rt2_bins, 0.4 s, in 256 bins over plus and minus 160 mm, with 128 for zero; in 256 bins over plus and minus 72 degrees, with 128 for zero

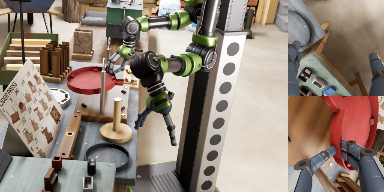R 317 -195 156, 62 20 -76, 72 24 65, 1, tips 0 -7 143, 12 10 148, -12 11 148. L 355 453 211, 0 0 -100, -50 86 0, 126, tips 0 75 145, 12 -74 147, -12 -74 147. Base. Camera 838 1478 905, -35 -83 -44, -93 35 8

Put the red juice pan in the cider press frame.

0 93 132 84 129 127 129 255 128 128 128 128 128 128 128 128 128 128 128 128 128 128 128 0 128 128 128 128 128 128 128 128 128 128 128 128
